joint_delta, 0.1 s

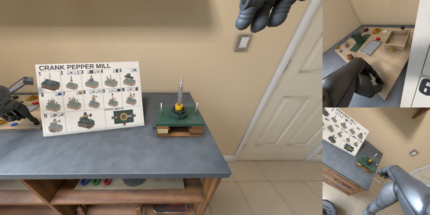R joints 170 27 -76 88 -61 116 -108, 304 -87 386, -3 0 -100, 100 0 -3, 96, tips 15 -12 123, 21 106 124, 4 106 125, -13 107 122, -28 104 102. L joints -38 123 42 63 86 -57 73, 648 586 39, 22 -13 -97, -49 -87 0, 6, tips 15 -31 125, 15 -60 126, 6 -43 74, -10 -40 66, -22 -40 59. Torso joints 133. Base. Head 0 17. Camera 216 2 366, 86 0 -52, 0 -100 0

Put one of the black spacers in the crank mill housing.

Rt500500500 L500500500500500500500494t501495499i501506498m500500499r500500499l500500499 B500500500 E500501
